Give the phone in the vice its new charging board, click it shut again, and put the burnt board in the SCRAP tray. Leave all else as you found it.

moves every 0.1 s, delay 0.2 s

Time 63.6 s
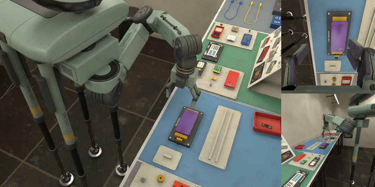C546 R539690424500600500590500456090e508654505

hold
hold
hold
hold
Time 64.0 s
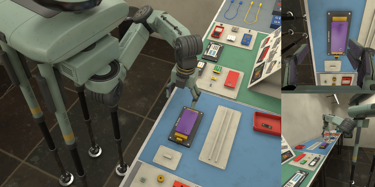C546 R539691424500600501590500456090e508654505

hold
hold
hold
hold
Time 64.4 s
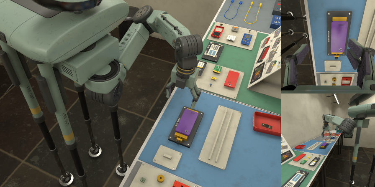C546 R539691424500600501590500456090e508654505

done
